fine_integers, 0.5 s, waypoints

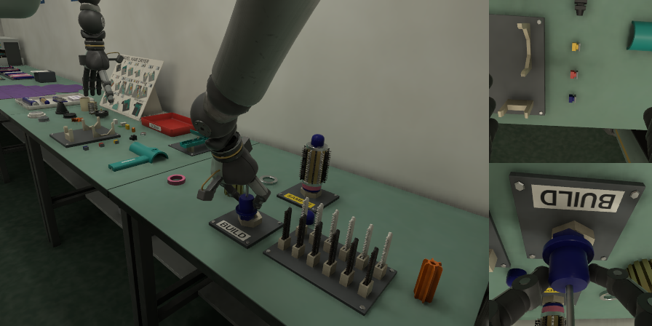R 395 -286 74, 47 9 -88, -19 98 0, 27, tips 0 -25 144, 23 86 142, 0 20 146, -23 84 143. L 401 437 183, 0 0 -100, 0 -100 0, 126, tips 0 76 145, 23 -74 147, 0 -74 147, -23 -74 147. Base. Camera -47 -697 404, 67 64 -38, 70 -71 4
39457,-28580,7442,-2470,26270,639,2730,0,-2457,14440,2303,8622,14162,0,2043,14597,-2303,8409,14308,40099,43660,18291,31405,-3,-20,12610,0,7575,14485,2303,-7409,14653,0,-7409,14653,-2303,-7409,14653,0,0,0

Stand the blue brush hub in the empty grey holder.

40444,-28069,6958,-2034,26592,490,1256,0,-1299,14062,2303,8603,14174,0,393,13955,-2303,8828,14021,40143,43693,18246,31404,-2,-16,12610,0,7576,14485,2303,-7410,14652,0,-7410,14652,-2303,-7410,14652,-3,6,2
